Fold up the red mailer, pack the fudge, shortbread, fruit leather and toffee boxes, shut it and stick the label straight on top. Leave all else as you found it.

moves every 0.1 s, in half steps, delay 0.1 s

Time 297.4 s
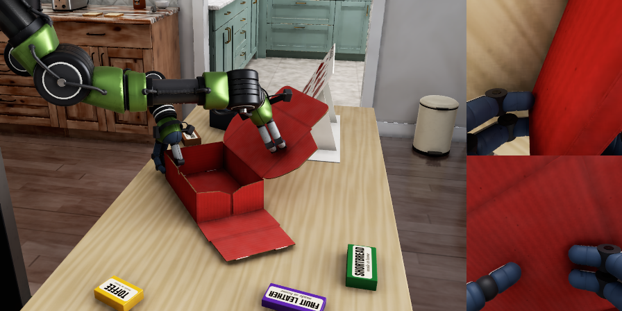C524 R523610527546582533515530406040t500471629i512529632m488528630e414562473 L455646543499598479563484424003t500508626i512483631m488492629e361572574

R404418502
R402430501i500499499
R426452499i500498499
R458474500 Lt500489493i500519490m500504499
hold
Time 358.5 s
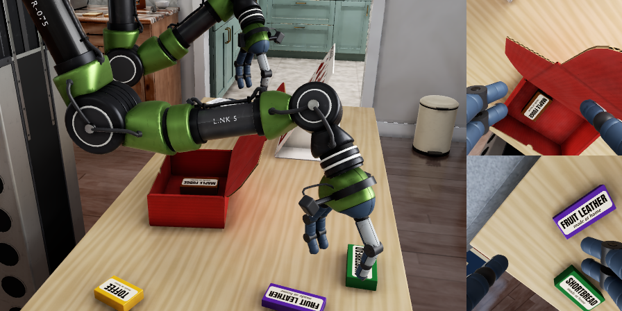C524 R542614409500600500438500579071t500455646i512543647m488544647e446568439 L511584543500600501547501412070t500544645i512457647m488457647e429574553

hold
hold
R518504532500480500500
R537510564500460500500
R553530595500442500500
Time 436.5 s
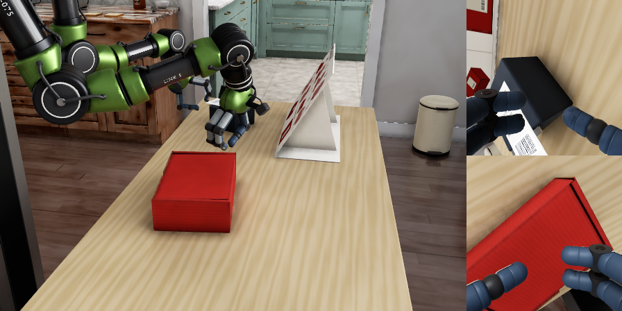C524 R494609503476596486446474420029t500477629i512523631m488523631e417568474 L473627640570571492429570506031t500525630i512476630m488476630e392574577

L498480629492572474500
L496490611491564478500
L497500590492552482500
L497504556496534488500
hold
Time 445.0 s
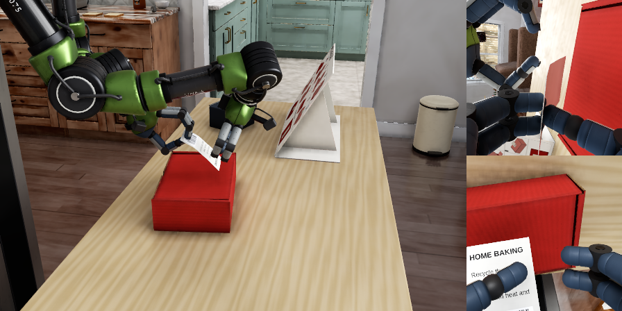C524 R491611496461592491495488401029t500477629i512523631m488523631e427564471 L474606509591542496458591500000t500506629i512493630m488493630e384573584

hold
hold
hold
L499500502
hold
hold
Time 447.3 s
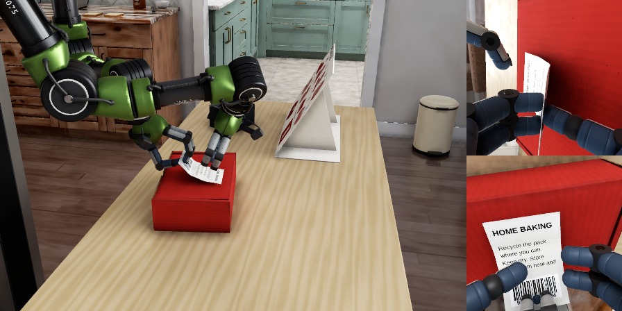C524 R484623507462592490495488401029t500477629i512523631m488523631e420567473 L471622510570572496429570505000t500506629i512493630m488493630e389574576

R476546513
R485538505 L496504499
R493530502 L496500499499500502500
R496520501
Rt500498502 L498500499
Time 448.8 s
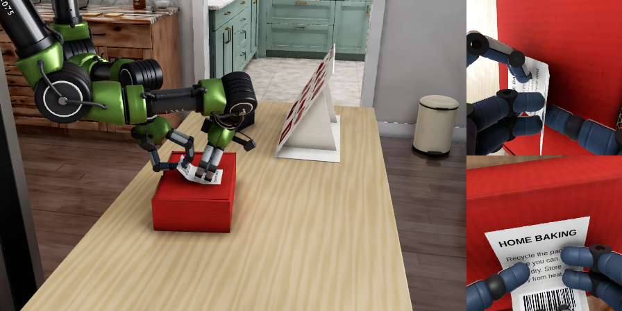C524 R481629509463592491495489401026t500479628i512522630m488523631e418568473 L470624509564577496423564505000t500507629i512491630m488491630e391574574

Lt500515500i500488500m500488500
Rt500492505 Lt500517500i500490500
Rt500491505 Lt500516499
hold
hold
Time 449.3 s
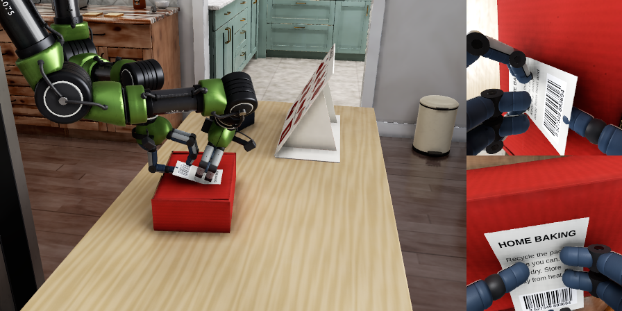C524 R481629509463592492495489401027t500478629i512521630m488523631e418568473 L471625509564577496424564505030t500527629i512480630m488480630e391574574

Rt500490505 Li500499500
Lt500500499
Ri500501501 Lt500499500
Lt500498500
Rt500490506 Lt500497500
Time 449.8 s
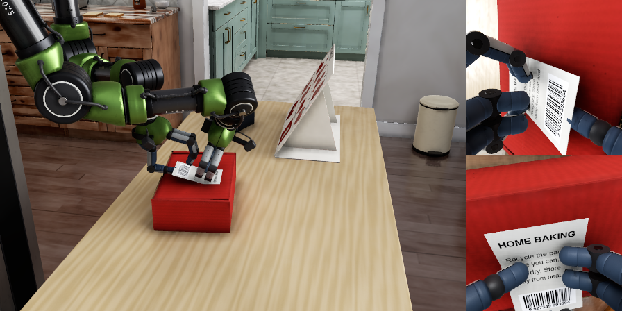C524 R481629509463592492495489401027t500478629i512521630m488523631e418568473 L471624509564577496424564505031t500527629i512479630m488479630e391574574

Rt500489506i500502502 Lt500497500
Lt500497500
Lt500497500
hold
Rt500488505i500503501 Lt500498501
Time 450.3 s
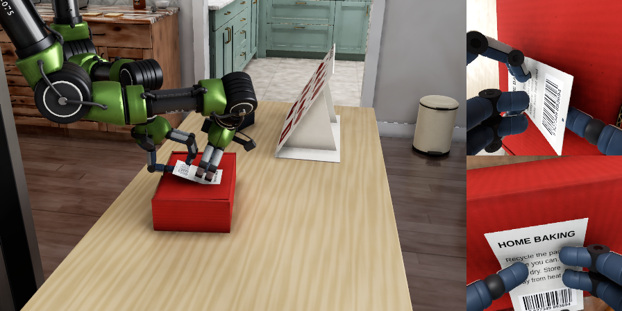C524 R481629509463592492495489401027t500478629i512521631m488523631e418568473 L470624509564577496423564505026t500522629i512479630m488479630e390574575

hold
Rt500488506
Ri500503501
Rt500488506 L502500501
Rt500487506
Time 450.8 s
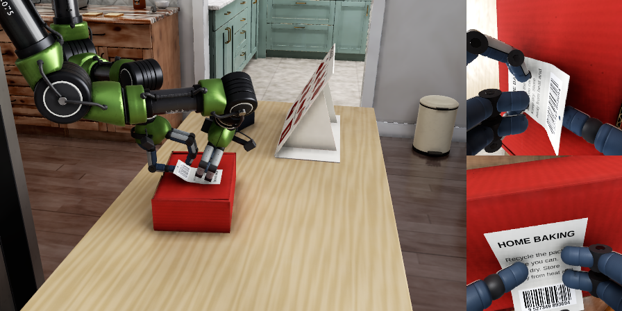C524 R481629509463592492495489401028t500478629i512523631m488523631e418568473 L470624509564577496423564505025t500521630i512479630m488479630e390574575

hold
Lt500501500
Ri500501501
hold
Rt500486506i500500501
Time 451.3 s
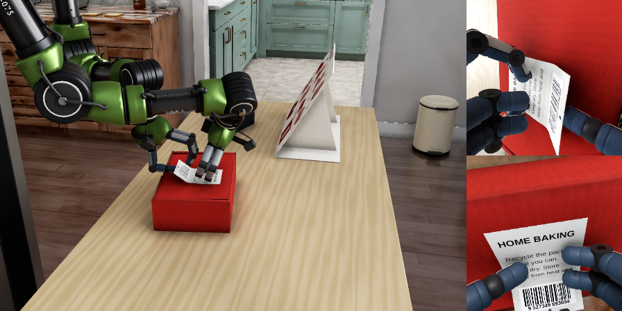C524 R481629509463592492495489401028t500478629i512523631m488523631e418568473 L471624509564577496423564505026t500522630i512479630m488479630e391574574

L496500501
Ri500499500 L487500502
L478500503
Rt500486506 L471498503
L468498501t500500499
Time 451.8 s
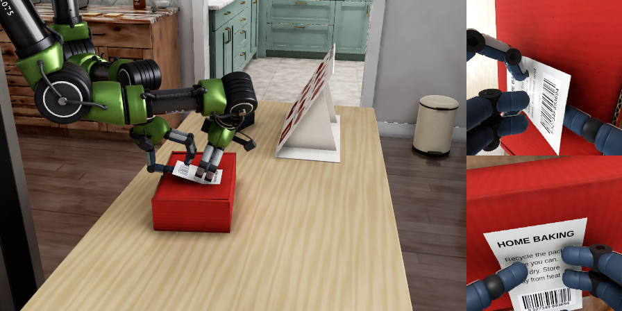C524 R481629509463592492495489401029t500477629i512523631m488523631e418568473 L469625510564576496424564505026t500522631i512479630m488479630e390574575

L461496501t500501498
L460488505
Rt500486506 L462476512
L474464520
L480450531
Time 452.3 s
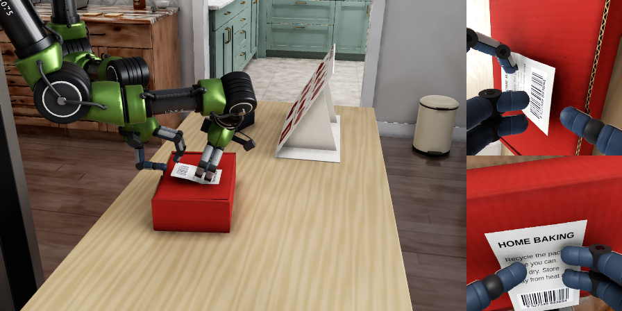C524 R481629509463593492495490401029t500476629i512522631m488523631e418568473 L463623510564577496424564505026t500522629i512479630m488479630e387574579

L485450531
L490464522
hold
hold
hold
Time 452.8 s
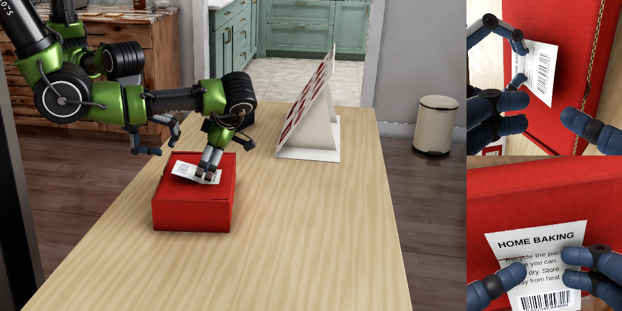C524 R481629509463593492495490401029t500476629i512522631m488523631e418568473 L460615515564577496423564505026t500523629i512479630m488479630e384573582

hold
R494502500 L498466542t500505500i500495500m500495500
R489490500 L496432583499500497500t500513504i500487504m500487504
R470488502t500488506 L491404620493500491500t500513505i500487505m500486505
R447492505 L486400627488500485500m500490504
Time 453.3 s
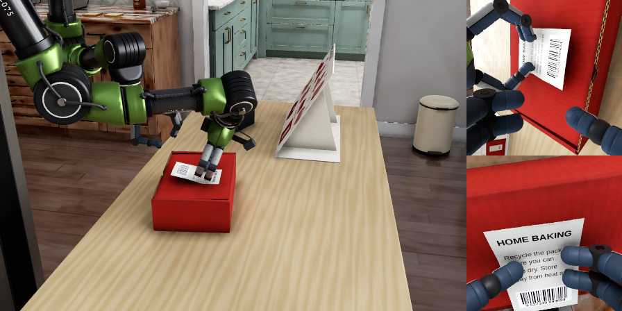C524 R480628508463592492495489401036t500469633i512522631m488523631e417568473 L460608524565576495424565504046t500532632i512469634m488469634e379572587

R439504504t500496502 L487424595488500485500
R446514502t500500501 L489456555i500498500
R467522499t500503499 L495482520
R482530496t500504499
R491530495t500504499
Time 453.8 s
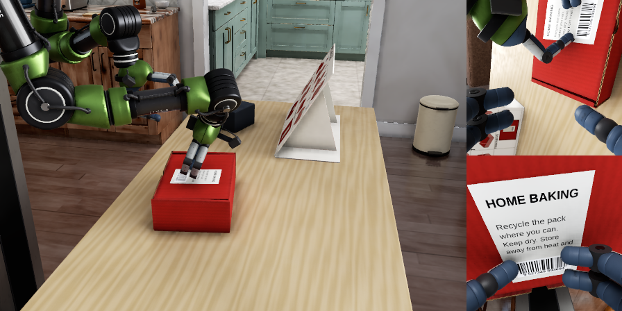C524 R473628510463593492495489401037t500469633i512522631m488523631e410570472 L458598537569571491428570501054t500536634i512465635m488465635e368569593

Rt500505499
Rt500505500
R493520489t500505501
R494506487t500505501
R490494488t500505501
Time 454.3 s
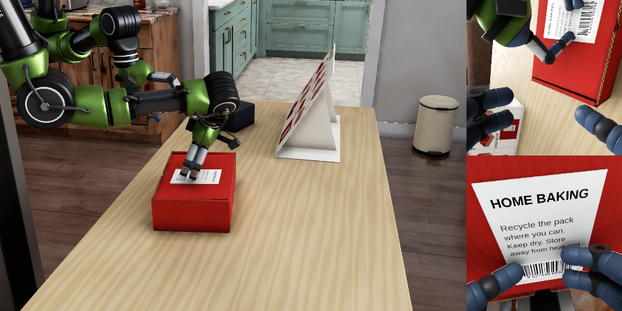C524 R472629510463593492495490401030t500475629i512522631m488523631e410570472 L458598537570571491428570501054t500536634i512465635m488465635e368569593

R472490490495500502500
R455488496
R453496500
R461508503t500499500
R476520502t500498499
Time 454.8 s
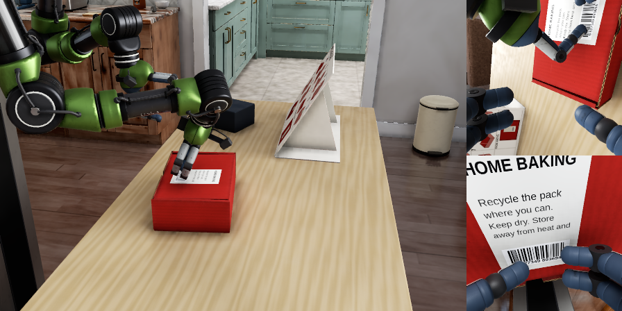C524 R466628509462592491496488401027t500478630i512522631m488523631e405572471 L459598536569571492428570501054t500536634i512465635m488465635e368570593

R489524500
R494520498
hold
R497516497t500497502
R497512497t500496503i500499501
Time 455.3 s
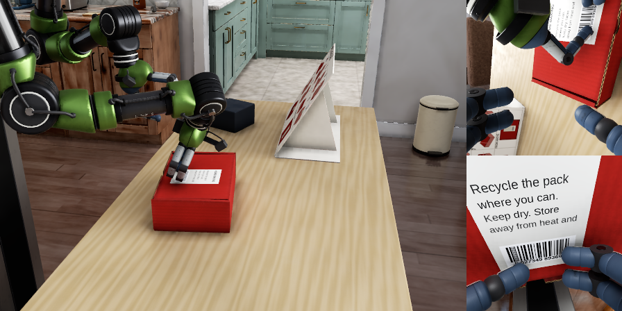C524 R465630510463592491495488401027t500479627i512523630m488523631e403572470 L458598536570571492428570501054t500536634i512465635m488465635e368569593

R499498496t500496504
R506484496t500495504
R533482497t500495504i500499501
R563482497t500496503
R586488497t500501500
R593492495t500502499
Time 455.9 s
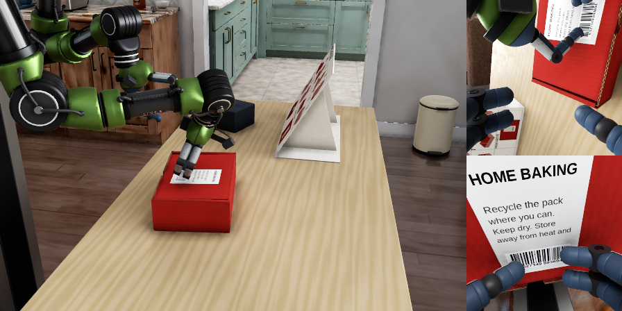C524 R470628509462592491496488401031t500474631i512522631m488523631e407571471 L459598536569571492428570501054t500536634i512465635m488465635e368570593

R587500495t500502498
R574506495
R548516496t500501499
R524524498
R507520498
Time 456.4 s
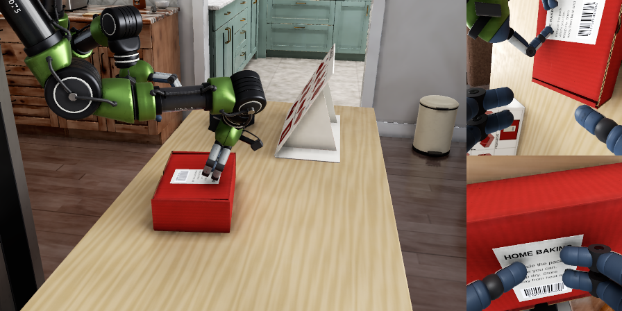C524 R486629509462592491496488401027t500478628i512522631m488523631e423565474 L459598536569571492428570501054t500536634i512465635m488465635e368569593

hold
Rt500498502
R499510497
R499490496t500497503
R497464490t500492503i500504500m500504499
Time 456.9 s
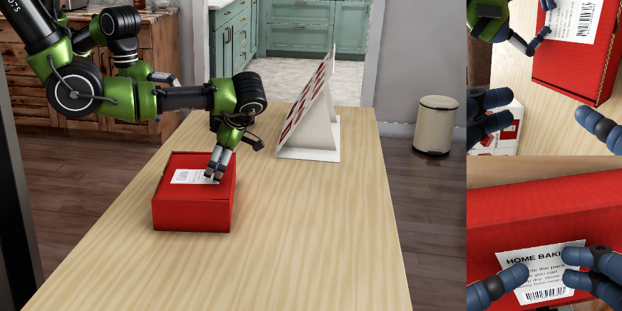C524 R486629509462592491496488401027t500478628i512523630m488523631e424565475 L458598536570571492428570501054t500536634i512465635m488465635e368569593

R496436463t500481507i500515504m500513504
R493414432t500485505i500513504m500512504
R491406401t500492502
R490406386501502498500t500499500
R489410381503512486500t500502499
